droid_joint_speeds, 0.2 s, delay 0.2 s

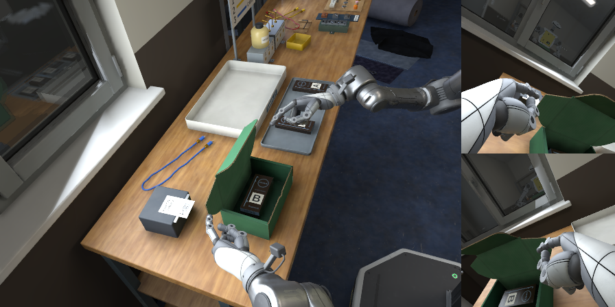R joints 7 33 -28 132 24 -48 85, 547 -93 977, 16 88 -45, 98 -18 0, 0, tips 27 86 102, 31 118 131, 6 43 72, -11 41 63. L joints 9 65 -36 118 23 -10 109, 589 249 968, 22 -90 -39, -97 -24 0, 0, tips 27 -85 102, 31 -119 131, 5 -43 71, -11 -41 64. Torso joints 755. Base. Camera 363 619 1644, 35 -61 -71, -92 -38 -12

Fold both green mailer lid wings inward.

[0.40, -0.06, 0.02, -0.63, 0.26, 0.25, -0.13, 1.00, 0.000, 0.000, 0.000, 0.000, 0.000, 0.000, 0.000, 0.000, 0.000, 0.000, 0.000, 0.000, 0.48, -0.07, -0.32, -0.42, 0.25, 0.12, -0.10, 1.00, 0.000, 0.000, 0.000, 0.000, 0.000, 0.000, 0.000, 0.000, 0.000, 0.000, 0.000, 0.000, 0.000, 0.000, 0.000, 0.00]
